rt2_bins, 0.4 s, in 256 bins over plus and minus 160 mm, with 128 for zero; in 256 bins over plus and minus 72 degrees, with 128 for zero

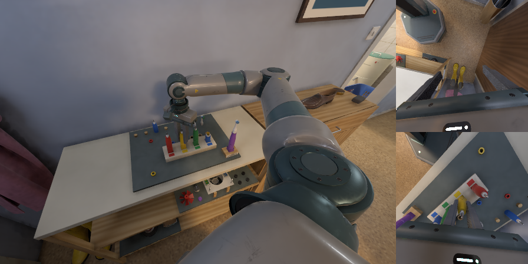R 499 -334 95, 0 0 -100, 96 28 0, 25. L 470 480 256, 0 0 -100, 0 100 0, 128. Base. Head -44 44. Camera 113 -56 597, 51 -50 -70, -70 -72 0

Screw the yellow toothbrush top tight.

0 127 128 128 128 127 43 255 128 128 128 128 128 128 0 128 128 128 128 128
